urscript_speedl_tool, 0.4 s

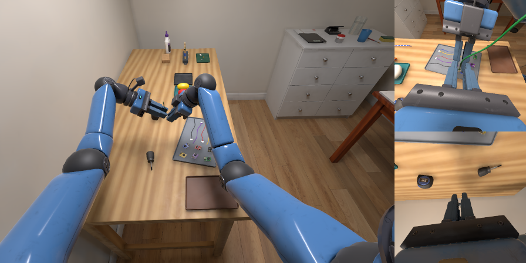R -109 523 593, -61 78 14, -4 15 -99, 11. L -136 494 590, 83 55 5, -4 15 -99, 18. Camera 707, 0 72 70, 100 0 0

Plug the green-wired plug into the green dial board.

speedl(in_tool([0.000, 0.000, 0.000, 0.00, 0.00, 0.00]), a=5) # right
rq_move(233) # right
speedl(in_tool([-0.004, 0.000, 0.024, 0.00, 0.00, 0.00]), a=5) # left
rq_move(207) # left
